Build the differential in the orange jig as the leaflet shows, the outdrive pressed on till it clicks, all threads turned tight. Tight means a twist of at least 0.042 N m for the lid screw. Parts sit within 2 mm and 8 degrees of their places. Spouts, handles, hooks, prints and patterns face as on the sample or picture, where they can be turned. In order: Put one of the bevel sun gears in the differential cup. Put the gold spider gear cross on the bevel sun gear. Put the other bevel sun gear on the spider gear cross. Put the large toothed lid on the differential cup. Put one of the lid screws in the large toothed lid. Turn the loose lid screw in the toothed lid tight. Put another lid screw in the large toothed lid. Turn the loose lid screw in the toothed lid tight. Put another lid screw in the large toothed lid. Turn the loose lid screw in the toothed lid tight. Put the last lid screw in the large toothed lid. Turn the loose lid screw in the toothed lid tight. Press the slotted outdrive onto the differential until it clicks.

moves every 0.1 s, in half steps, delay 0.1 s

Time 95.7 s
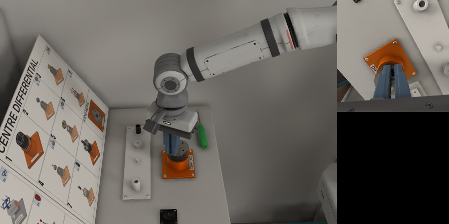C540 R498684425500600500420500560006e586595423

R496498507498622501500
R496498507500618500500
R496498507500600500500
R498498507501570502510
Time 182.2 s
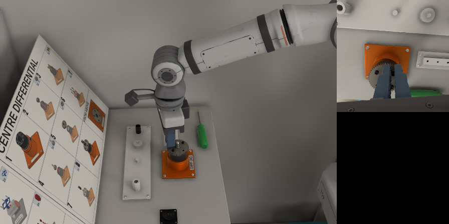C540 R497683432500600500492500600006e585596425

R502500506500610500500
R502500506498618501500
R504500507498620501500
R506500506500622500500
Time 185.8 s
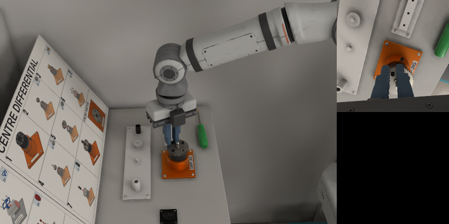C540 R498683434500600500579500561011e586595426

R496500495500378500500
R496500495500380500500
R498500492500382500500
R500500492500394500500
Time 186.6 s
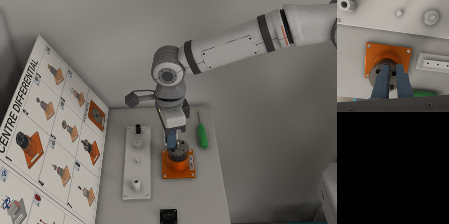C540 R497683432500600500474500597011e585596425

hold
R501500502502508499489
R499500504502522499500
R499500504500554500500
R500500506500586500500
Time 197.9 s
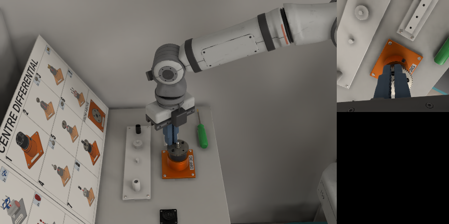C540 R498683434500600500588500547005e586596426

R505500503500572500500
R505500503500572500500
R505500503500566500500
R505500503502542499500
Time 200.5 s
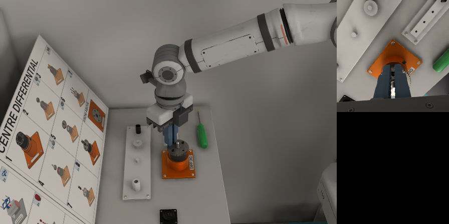C540 R497684434500600500572500569005e586596426

R503498503500550500500
R503498503500552500500
R505498503500554500500
R505498503500550500500
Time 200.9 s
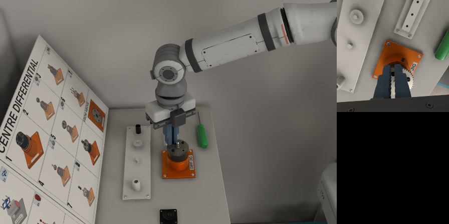C540 R498684434500600500592500540006e586595426

R502498501500532500500
R502498501
hold
hold
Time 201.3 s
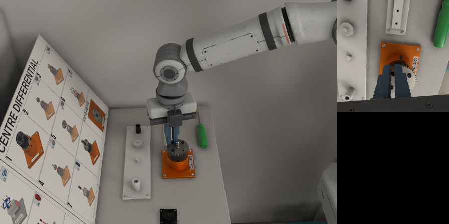C540 R498684434500600500598500522006e586595426

R502498501500500500510
R502498501500500500506
hold
hold
R500494500
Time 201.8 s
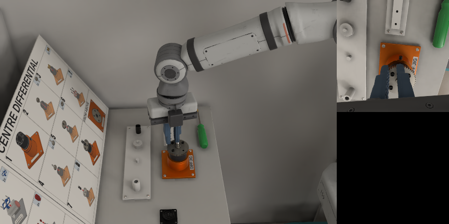C540 R498683434499600500598501522012e587595426

R500486500
R501472502500498500500
R500460506500494500500
R500462519500482500500
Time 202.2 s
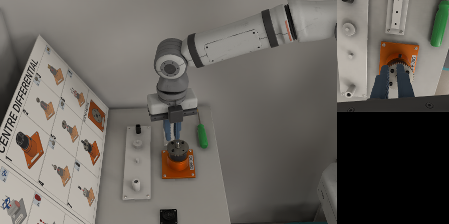C540 R498678435499600500597501524012e588595426

R502478535501468498500
R502492554502452499500
R501500571500436500500
R502504581500426500500
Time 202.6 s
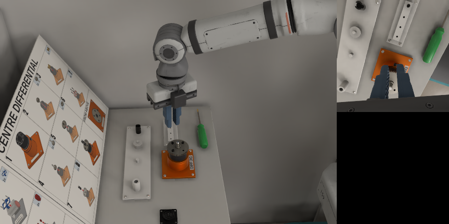C540 R499675445500600500584500554012e588595429

R502510581500420500500
R501520573500420500500
R502540562502420499500
R501552550502426499500
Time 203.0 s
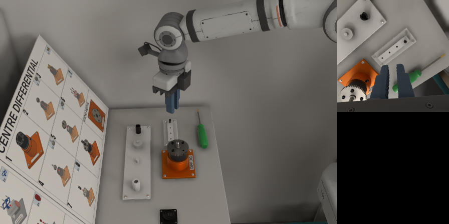C540 R499680461500600500541500591012e585597435

R501552537500436500500
R502544527500450500500
R501530516502466501500
R500516508502482501500
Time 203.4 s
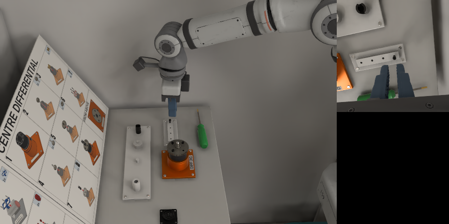C540 R499689467500600500504500600012e582599439

R501506504500494500500
R500500500
hold
hold
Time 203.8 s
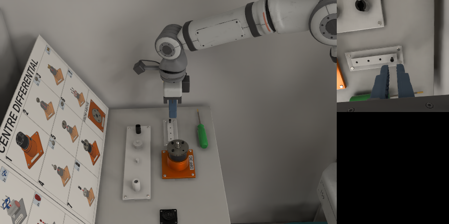C540 R499690467500600500501500600012e582600439

hold
R500504500
R500512500
R500518500
R500522500
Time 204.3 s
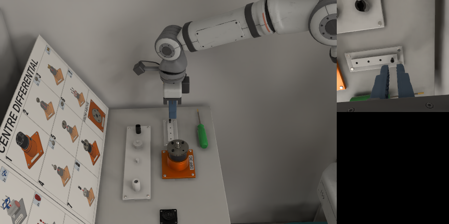C540 R499692467500600500501500600012e581600439

R500520500
R500514500
R500506500
R500502500
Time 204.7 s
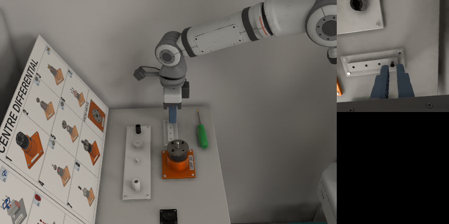C540 R499695467500600500501500600012e580601439

R500500500500500500488
R500500500
hold
hold
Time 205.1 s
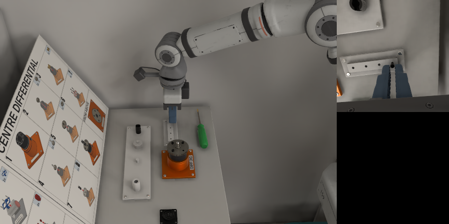C540 R499695467500600500501500600006e580601439

hold
hold
R500490500
R500478500
R500456500500496500500
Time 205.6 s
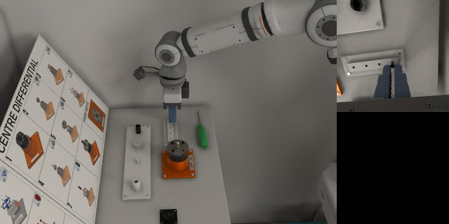C540 R499693467500600500501500600005e581600439

R502436499500492500500
R501422498500490500500
R503420491500490500500
R506438473500488500500
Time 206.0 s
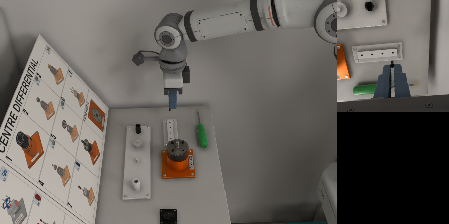C540 R499679467500600500495500600005e585598437

R510458451500488500500
R515480426500488500500
R518494407500488500500
R521500397500486500500
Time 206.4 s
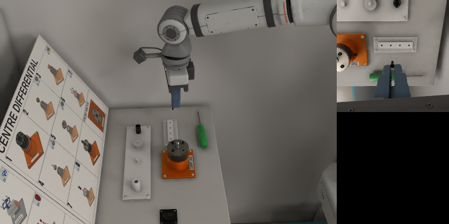C540 R502673452500600501486499599005e591594431

R520502395499486498500
R521500404498488499500
R517500418498490501500
R513508440498492501500
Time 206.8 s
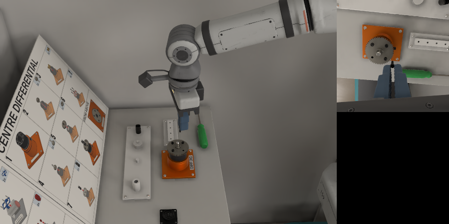C540 R506673432500600500477500597005e596591424

R509518460500494500500
R502524480
R502522493
R500514500
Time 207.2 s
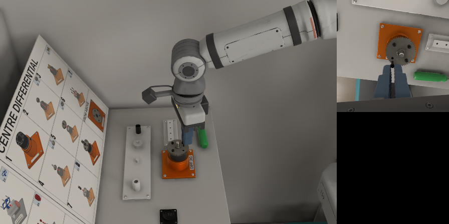C540 R507677427500600501474499597005e596591423

hold
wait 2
R500502500
R500506500
R500508500
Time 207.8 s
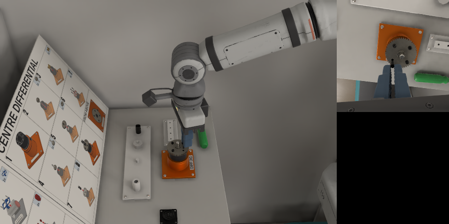C540 R507679427500600500474500597005e596591423

R500508500
R500508500
R500508500
R500508500
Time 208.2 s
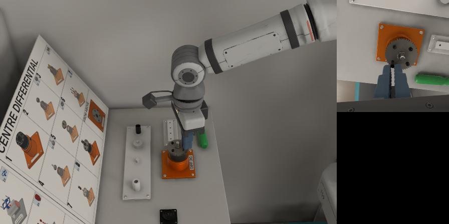C540 R507680427500600500474500597005e595591423

R500508500
R500506500
hold
hold
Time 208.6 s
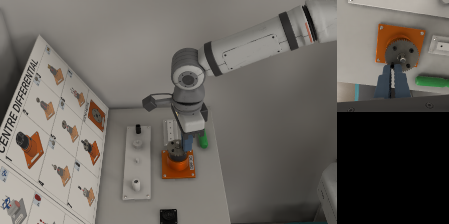C540 R507682427500600500474500597005e595591423

hold
R500504500
R500506500500504500500
R500506500500520500500
R499502498500540500500
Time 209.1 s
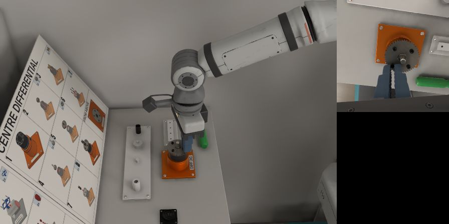C540 R507683427500600500477500597005e594592423

R501502496500570500500
R498502494500596500500
R498502494498612501500
R496502495498618501500
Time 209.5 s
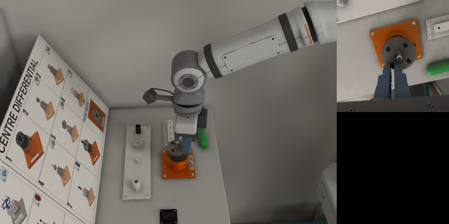C540 R507683426500600500532500595005e594592423

R494502495500620500500
R495502497500620500500
R494502500500616500500
R494502500500608500500
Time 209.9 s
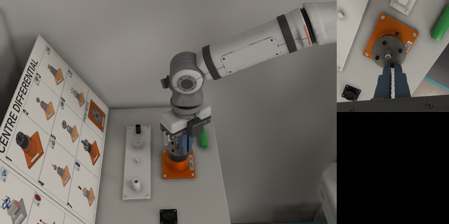C540 R506683424500600500593500537005e593592422

R494502502500586500500
R497502503500554500510
R501502502500500500505
R505502503500446500500
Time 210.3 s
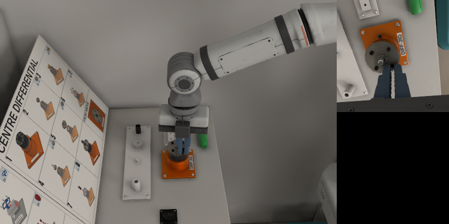C540 R505683424500600500599500487005e593592422

R507502504500406500500
R507500502500388500500
R505500503500380500500
R506500505500378500500
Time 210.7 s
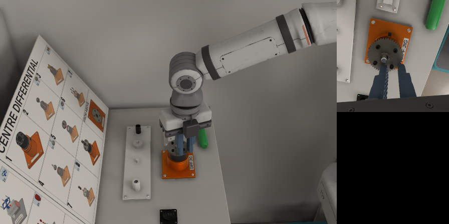C540 R506683425500600500585500552010e594592423

R504500505500378500500
R502500506500380500500
R500502506502384499500
R502502508502396499490
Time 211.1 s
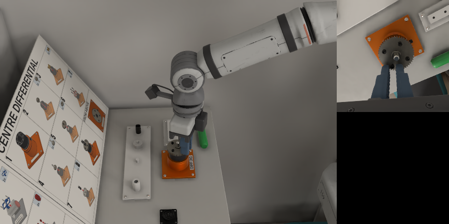C540 R507683426500600500514500599010e594592423

R501500504500440500500
R500500500500494500500
R499498498500550500500
R501498496500588500500
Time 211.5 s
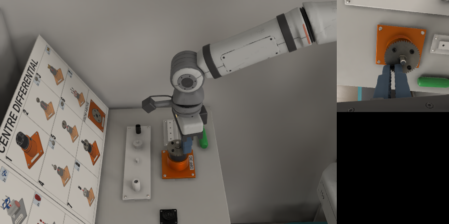C540 R507683426500600500485500599006e594592423

R498498494500610500500
R498498494500618500500
R496498495500620500500
R495498497501620502500
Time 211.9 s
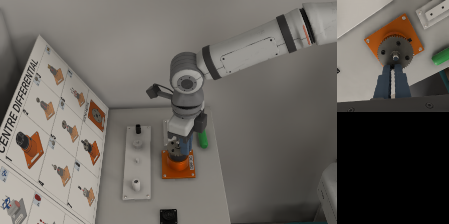C540 R507683425500600500560500580006e593592422

R493498498501620502500
R494498500500618500500
R494498502500600500500
R496498501500570500510
